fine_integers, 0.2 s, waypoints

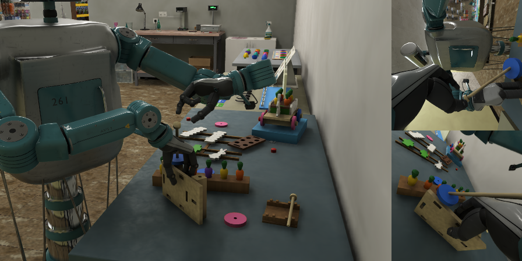R 428 116 947, 3 0 -100, 22 98 1, 19, tips 15 29 125, 24 63 125, 7 63 125. L 436 139 1125, -3 -80 -60, 92 22 -34, 18, tips 15 -23 124, 15 -70 126, 6 -43 75. Base. Camera 1097 -558 1403, -64 70 -32, 74 67 0
42759,11639,94734,3381,30948,44,1895,1510,2947,12467,2401,6349,12496,676,6334,12481,43636,13935,112455,13580,20398,-10530,1849,1504,-2316,12445,1532,-6994,12582,603,-4336,7457,0,0,0

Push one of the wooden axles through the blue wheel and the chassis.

42722,11672,94747,3378,30946,37,1871,1529,2948,12472,2401,6306,12501,679,6339,12483,43802,13819,112792,13763,20545,-10670,1844,1510,-2388,12436,1530,-6940,12567,598,-4333,7465,0,1,0
